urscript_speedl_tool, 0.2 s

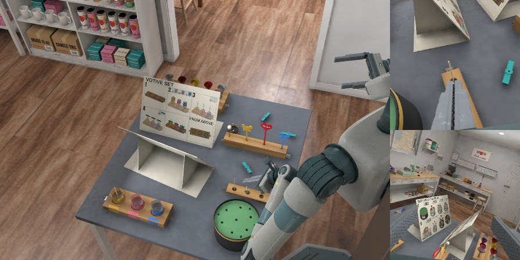R 531 1122 1283, -100 8 0, -1 -18 98, 128. L 139 1526 1032, -60 71 38, 53 0 85, 1. Base. Camera 1634, -5 75 66, 100 6 0

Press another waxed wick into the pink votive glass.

speedl(in_tool([0.000, 0.000, -0.002, 0.00, 0.00, 0.00]), a=5) # right
rq_move(0) # right
speedl(in_tool([0.135, -0.161, 0.029, 0.00, 0.00, 0.00]), a=5) # left
rq_move(254) # left
set_base([0.000, 0.000, 0.00])
